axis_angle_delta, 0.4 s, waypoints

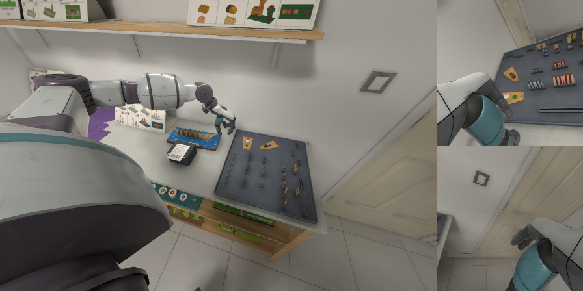R 648 -246 497, 0 0 -100, 100 0 0, 119, tips 21 -14 152, 30 130 154, 6 130 155. L 626 504 131, -6 -1 -100, -86 50 4, 14, tips 21 -34 154, 23 -82 155, 9 -54 92. Base. Head 48 44. Camera 174 61 640, 49 53 -69, 74 -68 0

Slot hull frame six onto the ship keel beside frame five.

right position: 0.0 0.0 0.0; rotation: 0.94 0.26 0.20 0.1
left position: 6.8 -14.0 -0.1; rotation: -0.27 -0.34 -0.90 6.7; gripper: 1.5; thumb: 0.0 0.0 0.0; index: 0.0 0.0 0.0; middle: 0.0 0.0 0.0
base: 0.0 0.0 0.0
